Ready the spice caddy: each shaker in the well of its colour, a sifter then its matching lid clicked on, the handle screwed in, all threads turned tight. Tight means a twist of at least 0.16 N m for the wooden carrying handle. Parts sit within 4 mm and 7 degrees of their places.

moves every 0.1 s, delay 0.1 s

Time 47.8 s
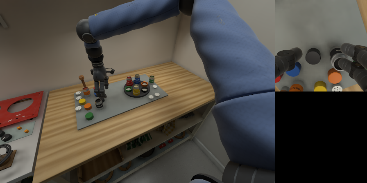C539 R446614382500600500496500400067t500454676i515544678m485544678e549496374

R482506479
R490508488
R496506494
hold
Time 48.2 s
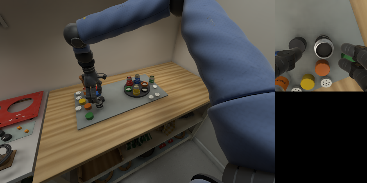C539 R440617375500600500496500400067t500454676i515544678m485544678e544498375

hold
hold
R499506499t500508500i500492500m500492500
R499515499t500512500i500488500m500488500
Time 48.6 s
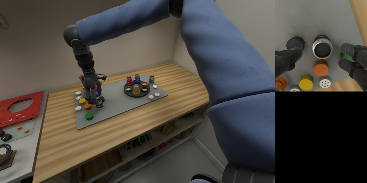C539 R440617374500600500496500400067t500455676i515544678m485544678e544499375

R500520499t500512500i500488500
R500519499t500512500i500488500m500489500
R500515498t500503500i500498500m500498500
R499508498t500510497i500492498m500492498
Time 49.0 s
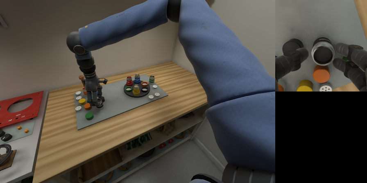C539 R440626374500600500496500400038t500469676i515530678m485530678e543504377

R499503499t500517494i500487496m500487496e498501500
Rt500523491i500481494m500482494e498500500
Rm500484496
Rt500522492i500481494m500482495
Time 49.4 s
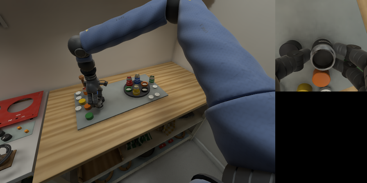C539 R440627375500600500496500400033t500472675i515529677m485528677e542504378

hold
hold
R502489500
R507479503
R520473511
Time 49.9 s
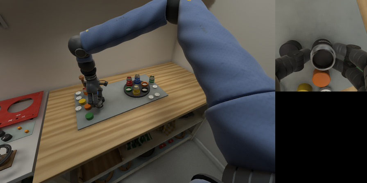C539 R441625375500600500496500400033t500472675i515529677m485528677e545502377

R534474517
R544477523e544488496
R547480525e545488494
R547482526
